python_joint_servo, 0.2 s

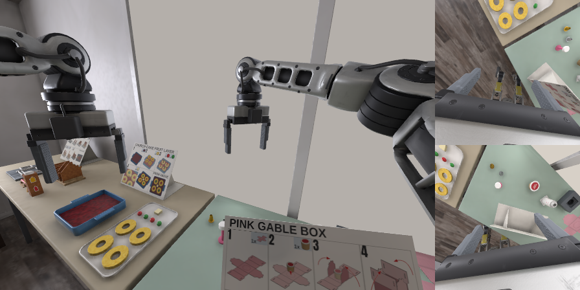R joints 133 32 -120 62 -57 103 -156, 510 -268 422, 0 0 -100, 0 -100 0, 110. L joints 132 18 -115 67 -50 98 -137, 488 114 417, 0 0 -100, 0 -100 0, 110. Torso joints 432. Base. Camera 129 -33 553, 90 -34 -27, -35 -94 0
right.servo_j([2.319, 0.563, -2.088, 1.085, -0.993, 1.799, -2.717])
right.gripper.move(0.110)
left.servo_j([2.308, 0.315, -2.000, 1.171, -0.875, 1.712, -2.390])
left.gripper.move(0.110)
torso.move(0.432)
base.move(0.000, 0.000, 0.000)

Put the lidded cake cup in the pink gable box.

right.servo_j([2.323, 0.564, -2.088, 1.092, -0.993, 1.800, -2.712])
left.servo_j([2.314, 0.323, -1.999, 1.185, -0.875, 1.709, -2.384])
base.move(0.017, 0.000, -0.030)
